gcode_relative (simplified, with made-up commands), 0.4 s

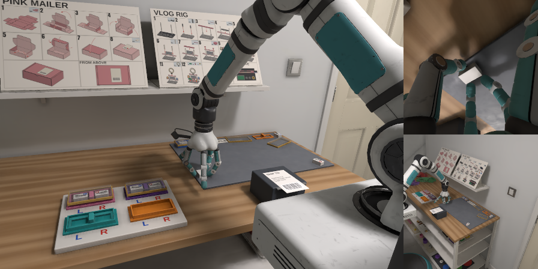R 600 128 26, 0 0 -100, 0 -100 0, 36, tips 0 -26 146, 111 -36 131, 15 21 146, -15 21 147, -111 -36 131. Base. Camera -149 446 453, 87 -36 -34, -37 -93 4

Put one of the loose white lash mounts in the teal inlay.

G91 G1 X0.2 Y3.2 Z-0.9 A0.0 B0.0 C0.0 S36.1
M100 (index) 1.3 -0.1 -0.8
